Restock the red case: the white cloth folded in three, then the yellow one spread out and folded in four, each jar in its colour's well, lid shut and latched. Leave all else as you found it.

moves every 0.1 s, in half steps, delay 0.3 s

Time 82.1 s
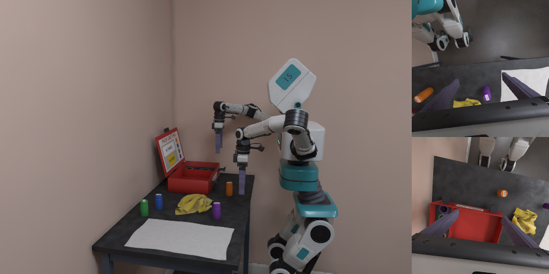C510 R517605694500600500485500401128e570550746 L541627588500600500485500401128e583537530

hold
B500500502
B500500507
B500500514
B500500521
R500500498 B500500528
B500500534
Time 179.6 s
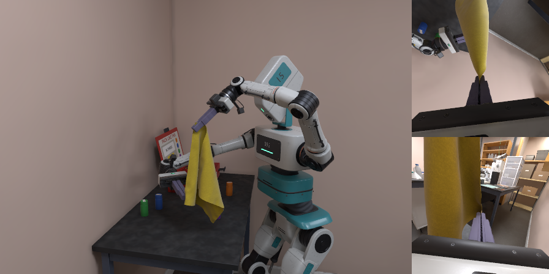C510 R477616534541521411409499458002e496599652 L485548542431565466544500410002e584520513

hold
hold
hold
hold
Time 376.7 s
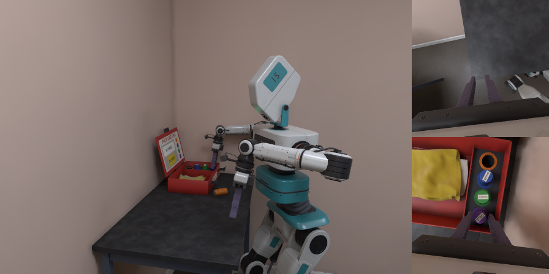C510 R508646747483598503520500598049e595578740 L524625513480598496521509597029e601565475

R489444406498484498500
R493468384496476496500
R495490370496468494500e450500510
R497504364494464494503e438506511
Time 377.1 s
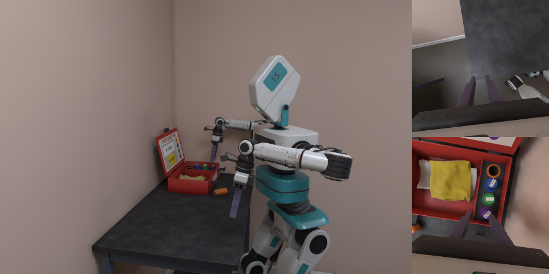C510 R507630736484599502516501599054e591576741 L524625513480598496521509597029e601564475

R499508362492462494500e428506509
R499508360492460494500e412500505
R499508360494460492500e390498499
R499506360496462492500e372500489
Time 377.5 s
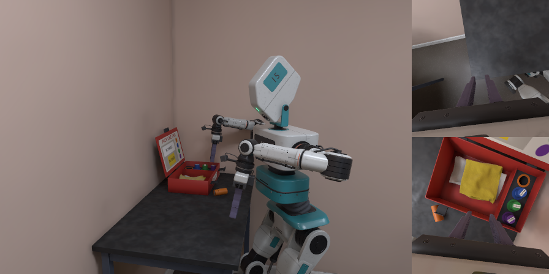C510 R506628708488599496492503600054e578577744 L524625513480598496521509597029e601564475

R499506360492462494500
R499508360490462496500
R497508360494464502500
R495506362496466508500
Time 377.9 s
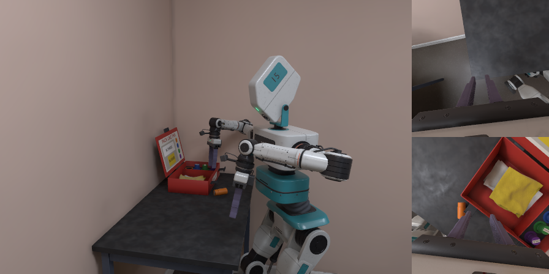C510 R506629677495599491463507593057e551577741 L524625513480598496521509597029e601565475

R493506360494466510500e377504417 Le500500500
R493508360490464510500e391502409
R493512360490464512500e405506397
R495514360492466514500e413508391
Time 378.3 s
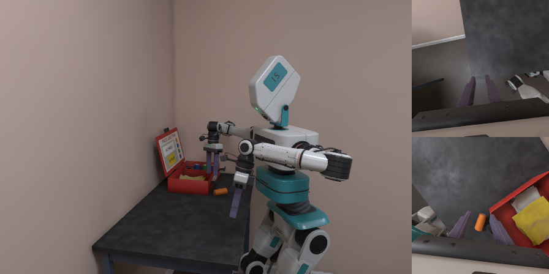C510 R505630647496599486440508579057e521578726 L524625513480598495521509597029e601565475

R493516360490466516500
R491514360486466516500
R493514366486466514500
R495514378488470512500
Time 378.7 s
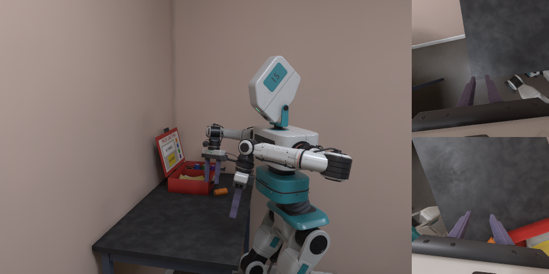C510 R504633617492598480420506560057e502580701 L524625513480598496521509597029e601565476

R495512406492478510500
R495508438494484508500
R496504470
hold
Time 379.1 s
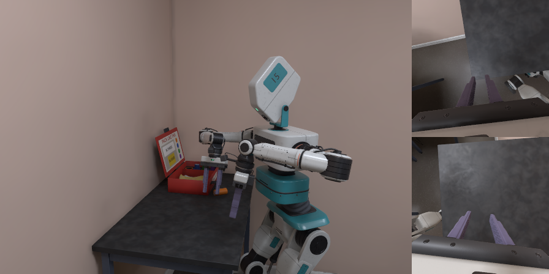C510 R503636590489595471408501539057e495583681 L524625513480598496521509597029e601565476

hold
hold
hold
B500500499
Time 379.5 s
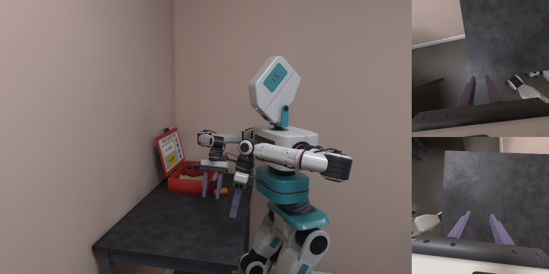C510 R503637584488594468406500535057e495583678 L524625513480598496521509597029e601565476

B500500494
B499500485
B498500474
B497500463
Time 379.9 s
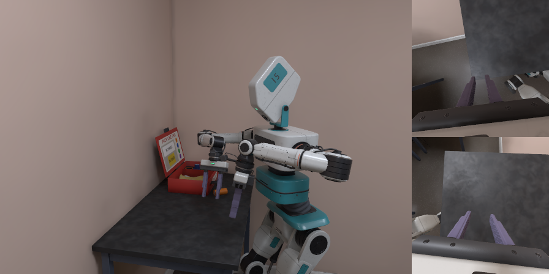C510 R503637585488594468406500535057e495583679 L523625513480598496522509597029e600565476

L498500502 B496500454
R500500502 B495500446
B495500438
B494501432
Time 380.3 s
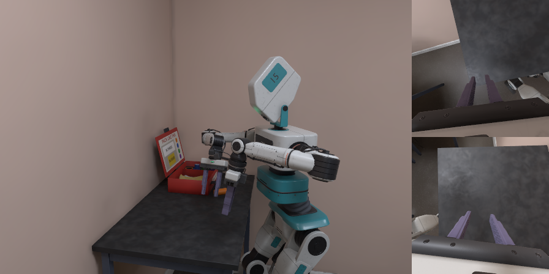C510 R501637596484594470411500545057e504583690 L514625522480598498532509594029e586565477

B494501427
B494500424
R500500502 L500500502 B494500422
B493500422
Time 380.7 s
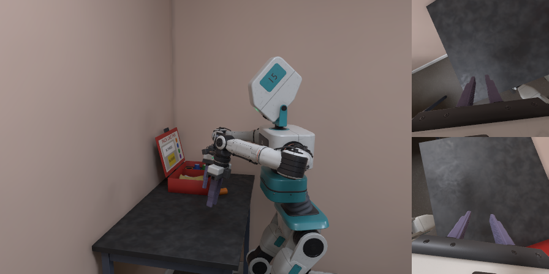C510 R503637617478594473422500562057e524583709 L500625543480598502551509586029e561565483

B493501424
B494501427
B495501431
R498500500 B495500437
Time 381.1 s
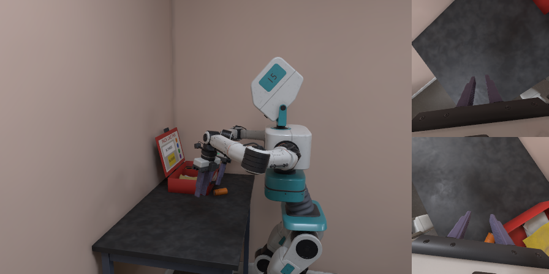C510 R509637641473594479439500579057e553584726 L489625570481598507570509571029e534565497

B495500444
L500498498 B496500452
R500500498 B497500462
B498500472
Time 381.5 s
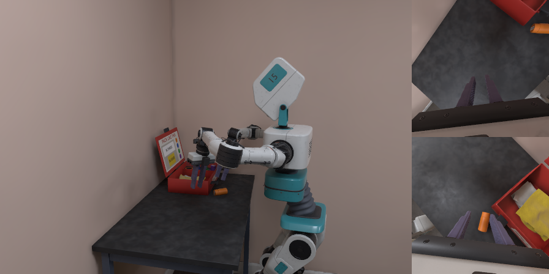C510 R519637659469594485455500589057e578584734 L485625593483598510582509556029e515565513

B499500483
R498500498 L500500498 B500500493
hold
hold
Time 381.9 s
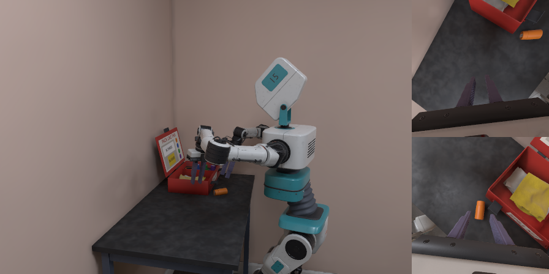C510 R524637667468594488464500593057e590584736 L485625604484598512587509549029e508565522

hold
hold
R498516500500498500500
R498534500500496500497
R498554500500496500500
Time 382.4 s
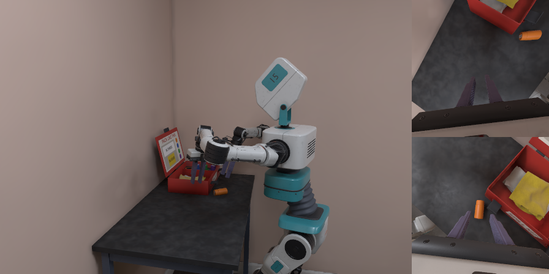C510 R524637667468594488464500593057e590583735 L485625604484598512587509548029e508565522

R494566500500496500500
R494566500500496500500
R494558498498496502500
R494552496
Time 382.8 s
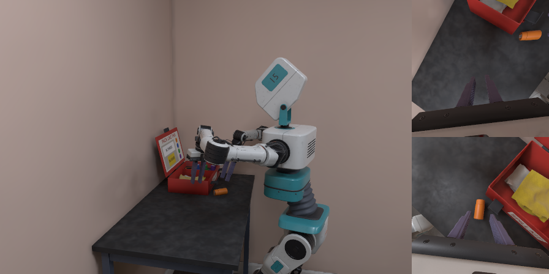C510 R524646667468594487461500592054e590589735 L485625604484598512587509548029e508565522

R494546498500500500500
R494536498
R496524498
R498512500
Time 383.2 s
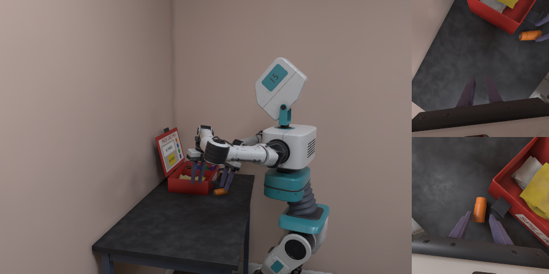C510 R522659666469594486459500591054e591596734 L485625604484598512587509548029e508565522

hold
R500500500
R500500500500500500460
R500500500500500500460
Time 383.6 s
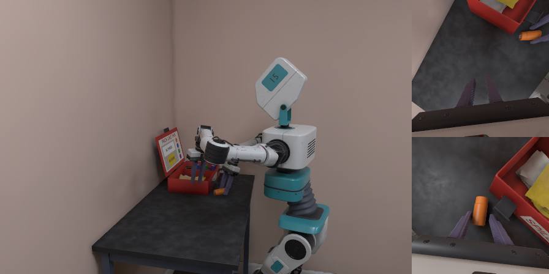C510 R521663666469594486460500591054e591597734 L485625604484598512587509548029e508565522

R500500500500500500460
hold
R500500500500500500462
hold
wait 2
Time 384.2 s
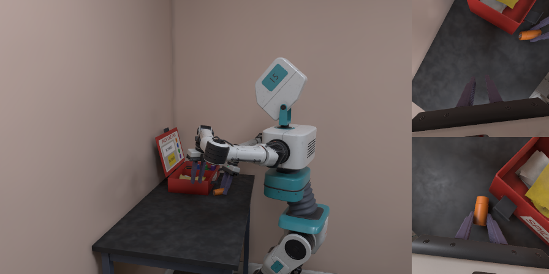C510 R521663666469594486459500591037e590598734 L485625604484598512587509548029e508565522

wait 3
R506496500
R514494498500502500500
R522490494500510500500
R528488490500518500500
R532488486500532500500
R534490480500544500500
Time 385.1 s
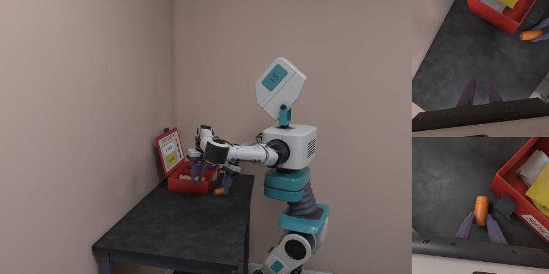C510 R523662666468594486461500592037e591597734 L485625604484598512587509548029e508565522

R536492476500550500500e468506476
R538494476500552500500e462512466
R542498478500554498500e462522462
R546504476500554498500
